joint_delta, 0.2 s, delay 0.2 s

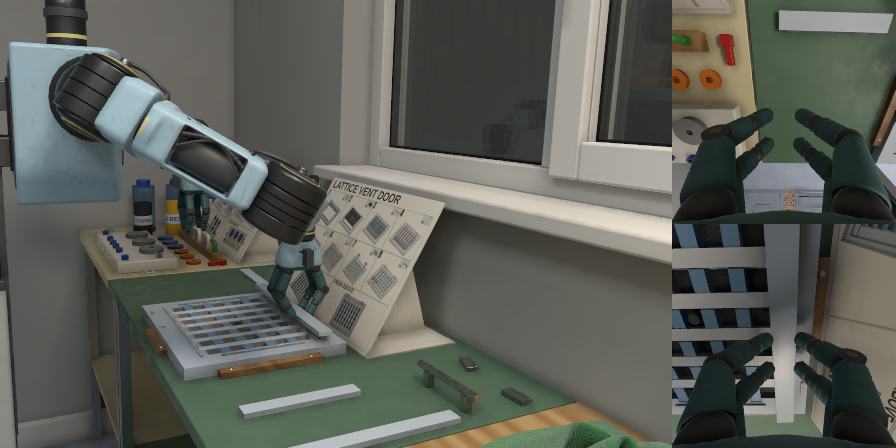R joints 57 30 -79 98 62 -87 67, 430 -75 48, -1 1 -100, 100 -1 -1, 21, tips 19 -18 130, 19 18 131, -19 19 131, -19 -18 130. L joints 86 92 -100 125 -98 79 -57, 353 374 136, 0 0 -100, 0 -100 0, 21, tips 19 19 131, 19 -19 131, -19 -19 131, -19 19 131. Torso joints 687. Base. Camera -47 -1134 421, 46 87 -18, 89 -46 3

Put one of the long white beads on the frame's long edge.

R497500499498494506502485t500510497i500485494m500485494r500515494 L500500500499500500499501t500500500i500500500m500500500r500499500 B500500500
